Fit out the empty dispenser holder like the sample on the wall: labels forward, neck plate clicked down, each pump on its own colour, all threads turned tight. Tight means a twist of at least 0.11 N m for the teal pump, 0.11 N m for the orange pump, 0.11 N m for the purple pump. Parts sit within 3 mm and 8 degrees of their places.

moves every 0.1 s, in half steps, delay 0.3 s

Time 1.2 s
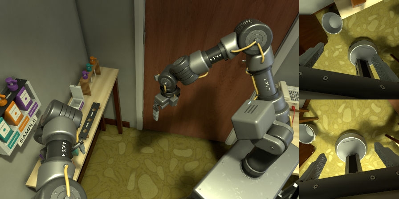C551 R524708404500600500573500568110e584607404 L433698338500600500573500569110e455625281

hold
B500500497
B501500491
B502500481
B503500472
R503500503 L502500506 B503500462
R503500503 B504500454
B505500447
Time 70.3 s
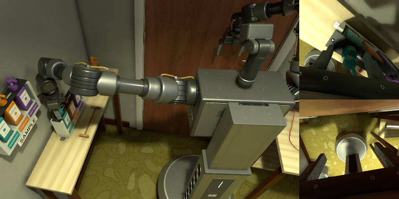C551 R619708507500600500600500497110e661607464 L395738423500600500476500597067e448650394

L502498499
hold
L500498500500506500500
L500500500500534500500
L502500499500564500500
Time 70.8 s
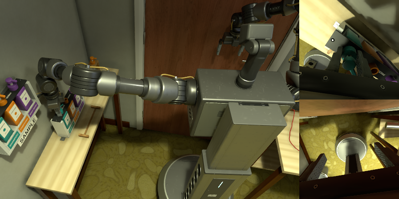C551 R619708507500600500600500497110e661607464 L395738423500600500476500597031e448650394

L502500499498578501500e507474517
L502500499498580501500
L501500497499580498500
L499500498499576498500
L501500497498548501500
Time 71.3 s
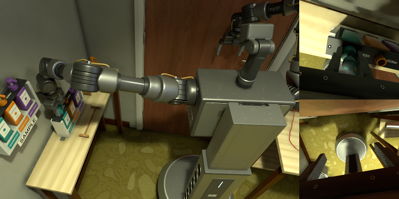C551 R619708507500600500600500497110e661607464 L395738423500600500521500598031e448647395

L502500499498518501500
hold
hold
L499500498500534500500
L501500497500562500500
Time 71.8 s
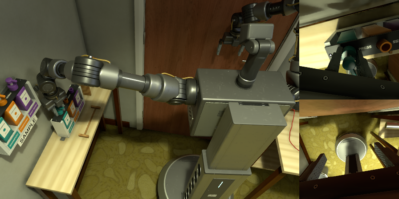C551 R619709507500600500600500497110e661607464 L395738423500600500560500580031e449644398

L501500497498550501500
hold
hold
hold
L500500500500502500523
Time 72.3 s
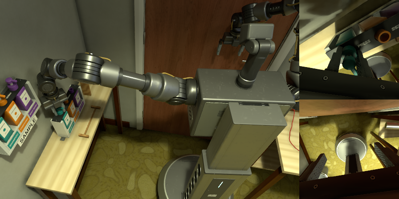C551 R619709507500600500600500497110e661607464 L395738423500600500581500559031e450642400

hold
hold
hold
hold
hold
L500480500
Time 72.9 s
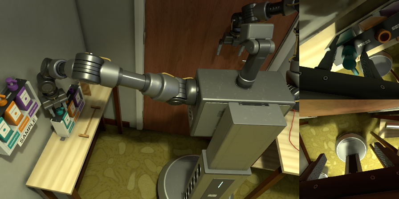C551 R619708507500600500600500497110e661607464 L395738423500600500581500558054e450642400

L500450500
L501430502500502500500
L504428505500504500500
L508438518500516500500
L513456540497532499500
L517476566495552497500
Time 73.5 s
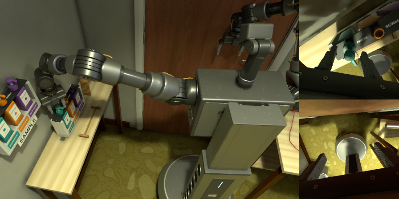C551 R619708507500600500600500497110e661607464 L394730423500600500582500558054e452637401

L521488588495570497500e514476577
L526496603495582497500
L529502604496586499500
L527504605496588501500
L524506604498588501500
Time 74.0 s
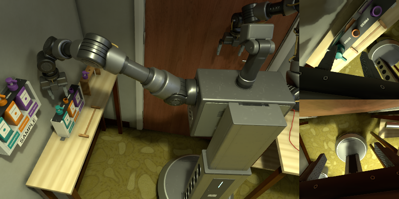C551 R619708506500600500600500497110e661607464 L398720436501600497597500524054e457629413

L525510605498588501500
L525512605499588503500
L525512605499586503500
L525510607499588503500
L525512605499588504500
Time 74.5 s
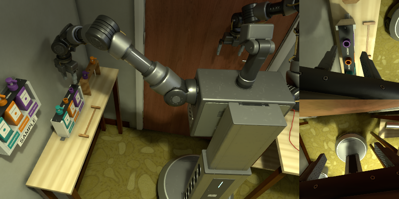C551 R619708507500600500600500497110e661607464 L404721464497600493585499447054e461627435

L525512607501588504500e530510570
L525514605501586504500
L525516607501586504500
L523518608504588505500
L523520608504588505500
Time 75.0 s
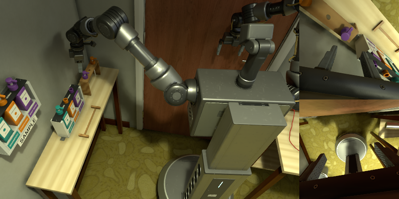C551 R619708507500600500600500497110e661607464 L411725493490599497520499402054e469629455

L522520598503578503500
L518518578503564501500
L512514551504542501500
L505504523504520501500
L499498504
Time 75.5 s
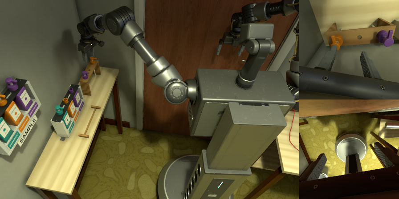C551 R619708507500600500600500497110e661607464 L418730521488599507445499417054e474638471

hold
L499498498500498500500
hold
hold
hold
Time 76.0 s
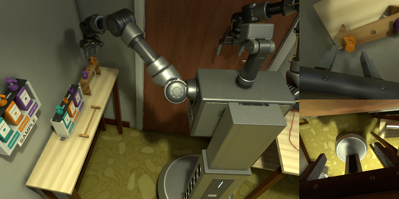C551 R619708507500600500600500497110e661607464 L419732527489599511429500429054e474641474

L499518498500502500500
L499538496500504500500
L499552498500504500500
L500552500
L500542500
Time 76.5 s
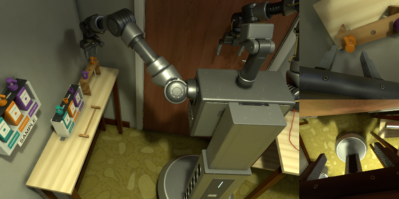C551 R619708507500600500600500497110e661607464 L419733527489599510429500429054e474642474

L500528500500500500460
L502514499500500500460
L502504499500500500460
L500500500500500500460
hold
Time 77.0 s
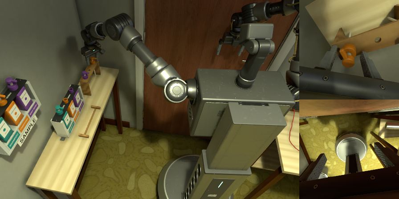C551 R619708507500600500600500497110e661607464 L419745527490599510428500430054e472648476

hold
L502494499500496500500
L501468497500482500500
L499436498500468500500
L499408498500454500500
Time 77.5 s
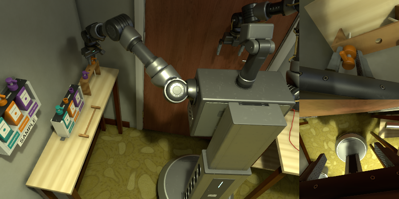C551 R619708507500600500600500497110e661607464 L419746527490599510428500430031e471649476

L501396497500446500500
L501394497500444500500
L499400496498442501500
L496420487498440501500
L492440473498436501500
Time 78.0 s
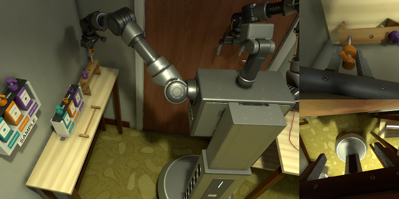C551 R619708507500600500600500497110e661607464 L419725527487599507458501409031e475640473

L486454448500430500500
L481458426500420500500
L478466409500414500500
L477474400497414499500
L473480395497414499500
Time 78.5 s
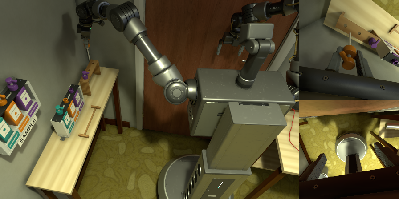C551 R619709507500600500600500497110e661607464 L417707519485599498517501402031e478632470

L473486393498416501500
L474490391498416501500
L474492391497416499500
L475494393497418499500
L473498393498418501500
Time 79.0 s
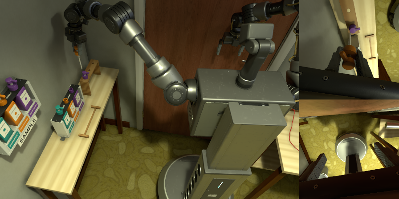C551 R619709507500600500600500497110e661607464 L410701492491599489582501443031e473627459

L475502393498418501500
L475502393500418500500
L475504393500416500500
L474508397497418499500e469524453
L477512413497432499500e473520462
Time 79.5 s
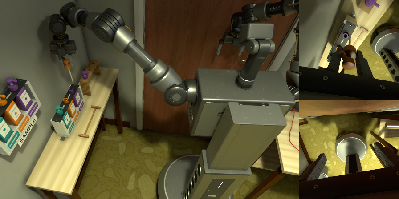C551 R619709507500600500600500497110e661607464 L404700464502599486599500516031e465627445

L484514436498448501500e481512466
L492510463498470501500e491506478
hold
hold
L501498502
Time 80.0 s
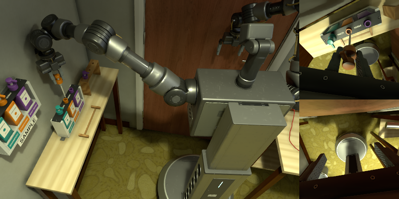C551 R619709507500600500600500497110e661607464 L398703442510599489571500570031e457632433

L499502503
L499516503502500499500
L499538503
L498566501
L500588500
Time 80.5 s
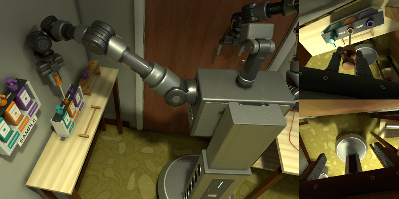C551 R619708507500600500600500497110e661607464 L398703442510599489570500571031e457632432

L500592500
L501580502
L501546502
hold
L502498499501500502500
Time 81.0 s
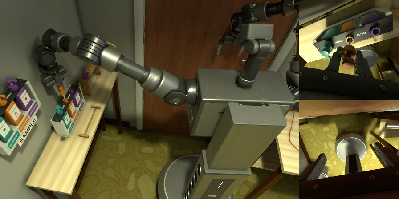C551 R619708507500600500600500497110e661607464 L398723442511599490570499571031e450640425

hold
hold
hold
hold
hold
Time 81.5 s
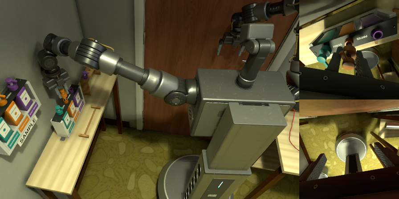C551 R619708507500600500600500497110e661607464 L398727442510599490570500571031e448644422

L500500500
hold
hold
hold
L500516500499500498500
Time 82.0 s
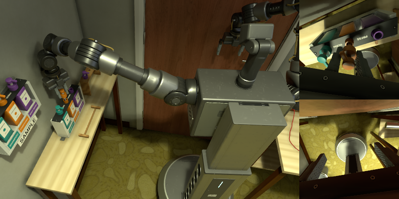C551 R619708507500600500600500497110e661607464 L398727442510599490570500571031e448644422

L502534499
L502540499
L500534500
L499526498
L502518499
L500508500
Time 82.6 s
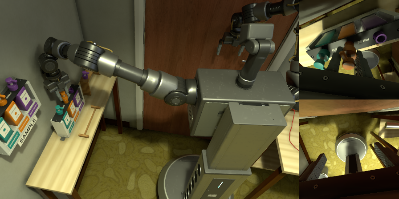C551 R619708507500600500600500497110e661607464 L398733442511599490570499571031e447647422

hold
hold
hold
L500504500500544500500
L500506500500588500500e516466510
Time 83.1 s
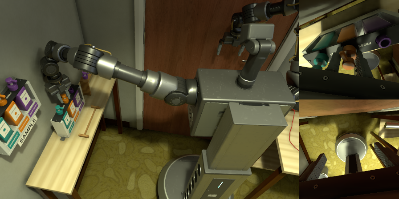C551 R619708507500600500600500497110e661607464 L398736442511599490570500571031e446650421

L500506500500606500500
L500506500499608498500
L500506500499610498500
L500506500499610498500
L500506500497610499500
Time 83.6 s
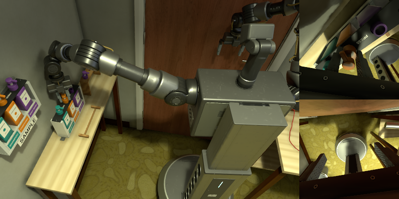C551 R619708507500600500600500497110e661607464 L398736442504599486596500529031e448644422

L500506500497610499500
L500506500497610499500
L500506500500608500500
L499506498500610500500e515476495
L500506500500610500500
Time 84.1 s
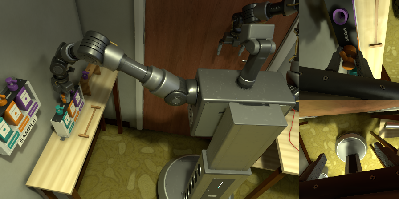C551 R619708507500600500600500497110e661607464 L398736442491599488576499435031e453635421

L500506500498610501500
L500506500498608501500
L500506500500608500500
L498506501500610500500
L498506501500610500500
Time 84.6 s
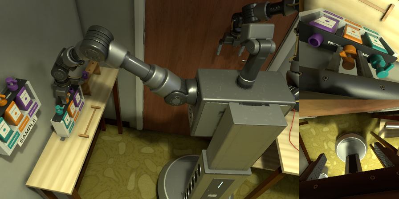C551 R619708507500600500600500497110e661607464 L398737442485599501487499401031e457629419

L498506501500610500500
L500506500501610502500
L500506500501610502500
L498506501501610502500
L498506501502610499500
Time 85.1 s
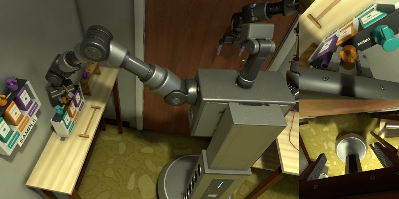C551 R619708507500600500600500497110e661607464 L398737442493599513410500456031e457630420

L498506501502610499500
L498506501503608501500
L500506500503610501500
L499506503500604500500
L499506503500574500500
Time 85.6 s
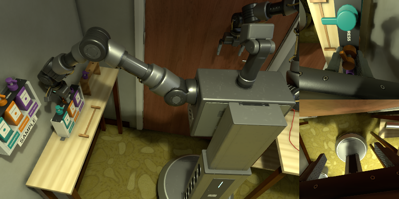C551 R619708507500600500600500497110e661607464 L398737442507599513414500551031e454635426

L500506500502540499537
hold
L500506500502504499500
L498504501
hold
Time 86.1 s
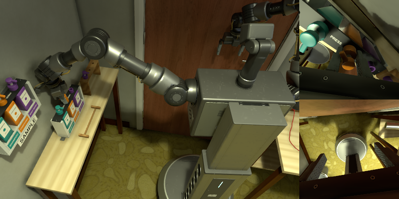C551 R619709507500600500600500497110e661607464 L398737442514599505472500596031e452640434

hold
L502498499500492500500
L503500501498456501500
L501500502498418501500
L501498502498396501500
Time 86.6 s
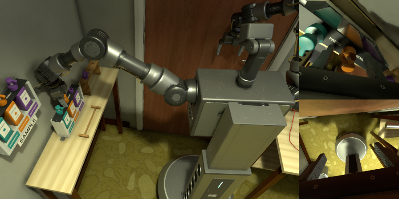C551 R619708507500600500600500497110e661607464 L398738442514599505473499596068e452640434

L502498499500392500500
L502498499500394500500
L500500500500394500500
L498500501500394500500e510480480
L500500500500392500500
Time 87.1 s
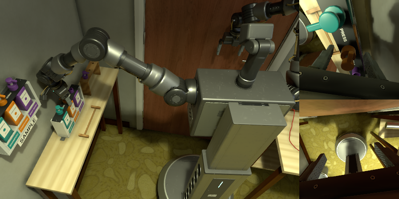C551 R619708507500600500600500497110e661607464 L398738442508599512417500556068e453636427

L500498500500392500500
L500498500500394500500
L499500498500394500500
L499500498499394498500
L500500500499394498500
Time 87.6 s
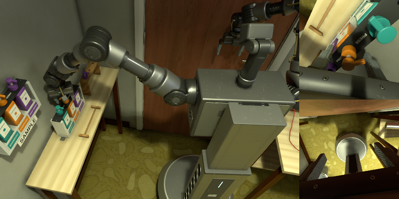C551 R619708507500600500600500497110e661607464 L398738442494599514407500462068e456630420

L500500500498392501500
L500500500498392501500
L500500500500392500500
L500500500500394500500
L499500498500394500500
